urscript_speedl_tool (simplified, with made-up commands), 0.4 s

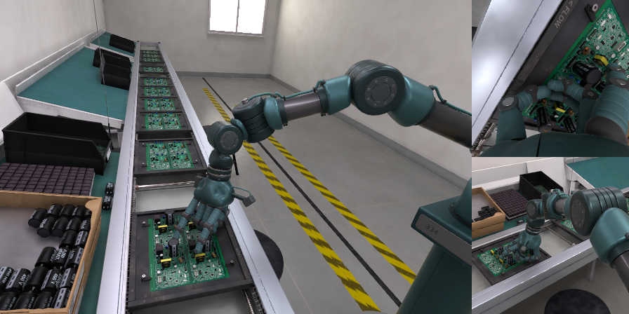R -22 504 563, -7 97 -23, -56 -23 -80, 0, tips 0 -9 128, 35 91 138, 12 4 130, -12 5 131, -35 91 138. Camera 562, 4 45 89, 100 -9 0

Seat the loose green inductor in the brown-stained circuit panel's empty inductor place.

speedl(in_tool([-0.001, 0.003, 0.001, 0.00, 0.00, 0.00]), a=5)
rq_move(255)
set_thumb([0.000, 0.000, 0.000])
set_index([0.000, 0.000, 0.000])
set_middle([0.000, 0.000, 0.000])
set_ring([0.000, 0.000, 0.000])
set_little([0.000, 0.000, 0.000])
